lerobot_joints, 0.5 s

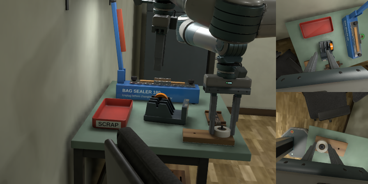R joints 78 -15 -94 92 -102 88 19, 402 238 37, 0 1 -100, 100 -2 0, 50. L joints 87 31 -74 104 92 -96 61, 592 99 203, 2 -14 -99, -20 -97 14, 38. Torso joints 677. Base. Camera 677 1210 412, -2 -96 -26, -100 1 4
{"right_j1.pos": 78.4, "right_j2.pos": -15.0, "right_j3.pos": -94.4, "right_j4.pos": 91.6, "right_j5.pos": -101.8, "right_j6.pos": 88.3, "right_j7.pos": 18.5, "right_grip.pos": 39, "left_j1.pos": 86.6, "left_j2.pos": 31.4, "left_j3.pos": -74.5, "left_j4.pos": 103.8, "left_j5.pos": 91.7, "left_j6.pos": -95.8, "left_j7.pos": 60.9, "left_grip.pos": 30, "t1.pos": 677.3, "forward.pos": 0.0, "left.pos": 0.0, "turn_left.pos": 0.0}

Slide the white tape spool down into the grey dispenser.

{"right_j1.pos": 79.3, "right_j2.pos": -14.6, "right_j3.pos": -93.4, "right_j4.pos": 92.7, "right_j5.pos": -101.0, "right_j6.pos": 88.7, "right_j7.pos": 19.0, "right_grip.pos": 31, "left_j1.pos": 86.7, "left_j2.pos": 31.4, "left_j3.pos": -74.4, "left_j4.pos": 103.7, "left_j5.pos": 91.8, "left_j6.pos": -95.9, "left_j7.pos": 60.8, "left_grip.pos": 30, "t1.pos": 675.9, "forward.pos": 0.0, "left.pos": 0.1, "turn_left.pos": 0.0}
